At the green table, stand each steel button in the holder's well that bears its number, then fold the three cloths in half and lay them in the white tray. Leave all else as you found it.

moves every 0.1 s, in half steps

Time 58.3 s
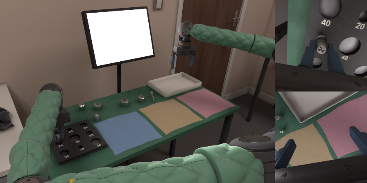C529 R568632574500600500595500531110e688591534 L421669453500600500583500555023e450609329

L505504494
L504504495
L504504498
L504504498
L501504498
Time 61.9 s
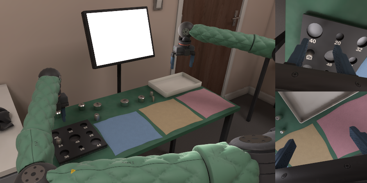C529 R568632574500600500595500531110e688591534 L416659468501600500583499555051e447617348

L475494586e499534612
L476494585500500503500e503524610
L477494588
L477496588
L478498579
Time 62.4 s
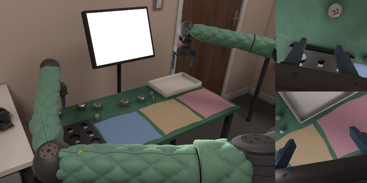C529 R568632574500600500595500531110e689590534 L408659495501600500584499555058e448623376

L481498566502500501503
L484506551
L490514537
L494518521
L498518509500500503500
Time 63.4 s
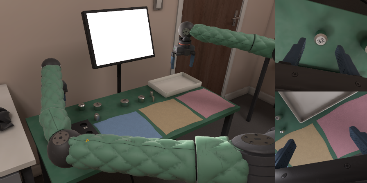C529 R568632574500600500595500531110e689590534 L403665509500600500584500555061e451626391

L503522500
L501528498
L501530498500500500497e506508515
L504528498500500500496e506510515
L503518500
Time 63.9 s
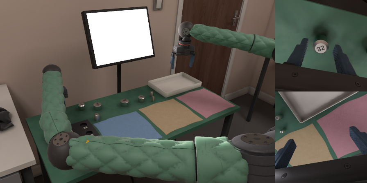C529 R568632574500600500595500531110e689590534 L403673509500600500584500555052e451628391

L501514498
L501504498
L504498498502500501500
hold
L501494498
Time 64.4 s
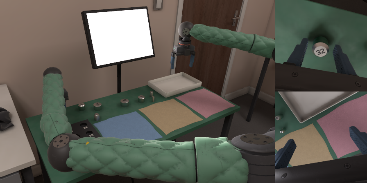C529 R568632574500600500595500531110e689590534 L404676509500600501584500555052e451629390

hold
hold
L503496500500500500460
L503496500500500500460
L502496497500500500460
L502494497500500500460
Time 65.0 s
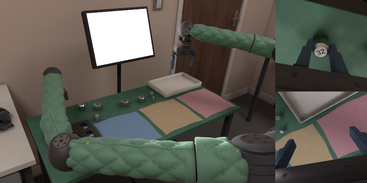C529 R568632574500600500595500531110e689590534 L403676509500600500584500555032e451629390

L503494500500500500490
L503494500500500500490
L501494498500500500490
hold
hold
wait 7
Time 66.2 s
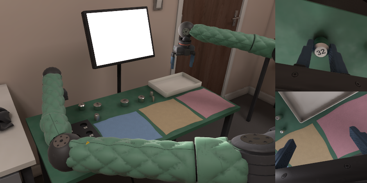C529 R568632574500600500595500531110e689590534 L403676509500600500584500555032e451629391

L504482498
L504468498
L501452498
L505444496
L520444487
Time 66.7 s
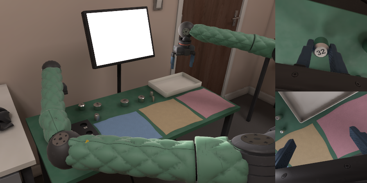C529 R568632574500600500595500531110e689590534 L404668509500600500584500555032e451627391

L538450476
L554468465
L566486459
L572496457
L572496457e494496458
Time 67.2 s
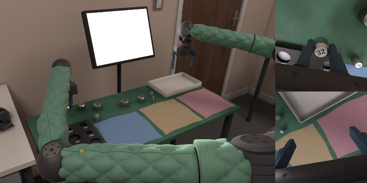C529 R568632574500600500595500531110e689590534 L420662499499600501584500555032e448625377

L572496457
L572496457
L567498460
L558500463
L546512472
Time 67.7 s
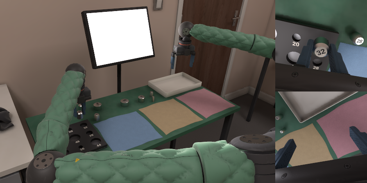C529 R568632574500600500595500531110e689590534 L437662488500600501584500555032e447623363

L530522483
L516526492
L506520495
L502508497
hold
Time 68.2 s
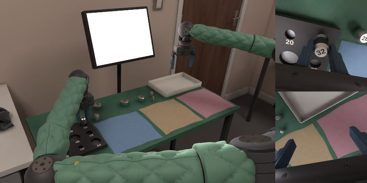C529 R568632574500600500595500531110e688591534 L440668486500600500584500555032e447623360

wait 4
L503496500
hold
L501496498
hold
hold
hold
L503496500
L503502500
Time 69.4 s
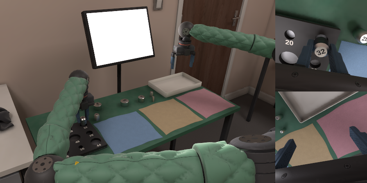C529 R568632574500600500595500531110e688591534 L440669487500600500584500555032e447623360

L503506500
L501506498
L501502498
L503502500
L503504500
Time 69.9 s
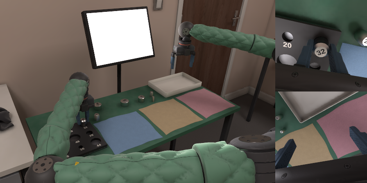C529 R568632574500600500595500531110e688591534 L440672487500600500584500555032e447624360

L501504498
L501502498
L501502498
L503502500
L504502498
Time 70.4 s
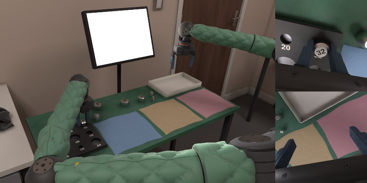C529 R568632574500600500595500531110e688591534 L440674487500600500584500555032e447625360

L504500498
L501498498
L501500498
hold
L501496498
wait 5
L503496500500500500513
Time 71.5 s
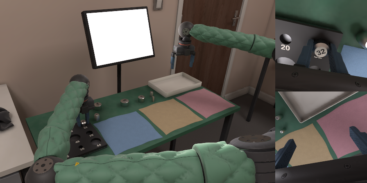C529 R568632574500600500595500531110e688591534 L440674487500600500584500555032e447625360

hold
hold
hold
L501496498
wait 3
L501478498
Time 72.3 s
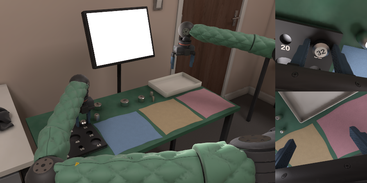C529 R568632574500600500595500531110e688591534 L440674487500600500584500555045e447625360

L503456500500500500504
L510436507
L520426520500500503506
L535448544
L548474563500500500500
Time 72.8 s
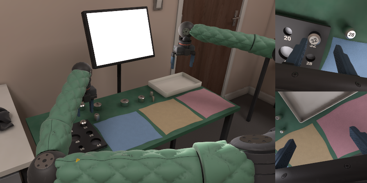C529 R569632574500600500595500531110e689591534 L444660492499600501584500555055e447624366

L550500567
L546510559
L531518538
L515522516
L508514503e504508518
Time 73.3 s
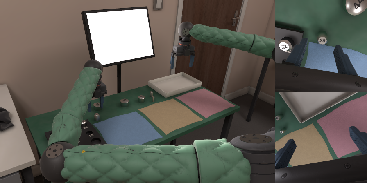C529 R568632574500600500595500531110e688590534 L453664505500600500584500555055e449629379

Le502502514
hold
L503498500
hold
L501496498
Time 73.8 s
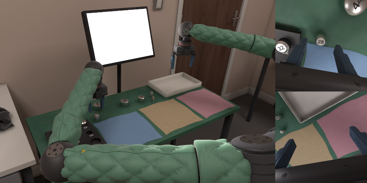C529 R568632574500600500595500531110e688591534 L453665505500600500584500555055e449629380

hold
hold
L501496498
hold
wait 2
L504504498
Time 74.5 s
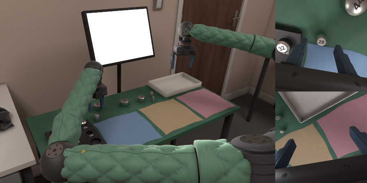C529 R568632574500600500595500531110e688591534 L453665505500600501584500555055e449629379

L504512498500498500497
L502520497
L503526500500500500500
L503530500
L501528498500500500496
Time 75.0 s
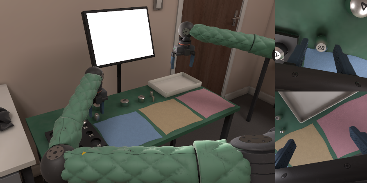C529 R568632574500600500595500531110e688591534 L453673505500600500583500555048e449631379

L501522498
L503514500
hold
hold
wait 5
L504496498500500500460
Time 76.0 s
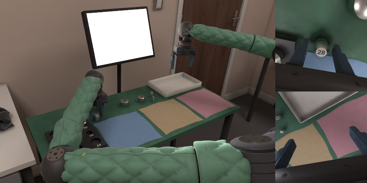C529 R568632574500600500595500531110e688591534 L453676505500600500583500555048e449632378

L504496498500500500460
L503496500500500500460
L501496498500500500469
hold
hold
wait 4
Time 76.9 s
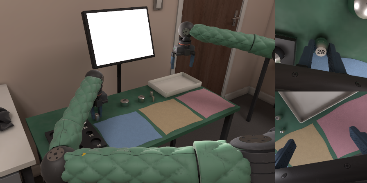C529 R568632574500600500595500531110e688591534 L453676505501600500583499555027e449632378

L501484498
L501468498
L503450500
L502438497
L502434481
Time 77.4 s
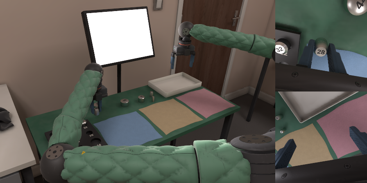C529 R568632574500600500595500531110e688591534 L453666504500600500583500555027e449630379

L499438462
L494460438e492478457
L492484424e492478437
L492494417500500500500
L492496414
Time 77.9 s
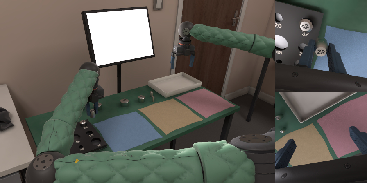C529 R568632574500600500595500531110e688590534 L451660486500600500583500555027e447623362

L493500420
L494506428
L497522450
L499534474
L502534491
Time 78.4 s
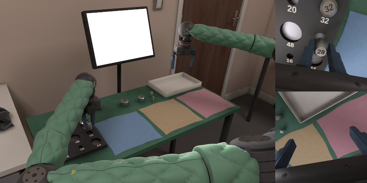C529 R569632574500600500595500531110e688591534 L450665472500600500584500555027e448618346

L501522496
L501508498
hold
hold
hold
L503496500
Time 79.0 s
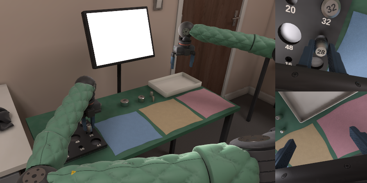C529 R568632574500600500595500531110e688591534 L450669472500600500583500555027e448618345

L503500500
L501504498
L502506497
L502506497
L503504500
